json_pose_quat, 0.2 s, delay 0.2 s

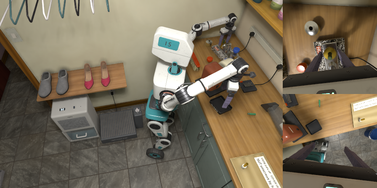R 386 -210 347, 0 0 -100, 0 -100 0, 128. L 462 628 91, 0 0 -100, 84 55 0, 66. Base. Camera 104 -977 1310, -17 57 -80, 97 23 -5
{"right": {"position": [0.386, -0.210, 0.347], "rotation": [0.000, -1.000, 0.000, 0.000], "gripper": 0.128}, "left": {"position": [0.462, 0.628, 0.091], "rotation": [0.000, 0.476, 0.880, 0.001], "gripper": 0.066}, "base": [0.000, 0.000, 0.000]}

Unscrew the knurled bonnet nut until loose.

{"left": {"rotation": [-0.001, 0.800, 0.599, -0.001]}}
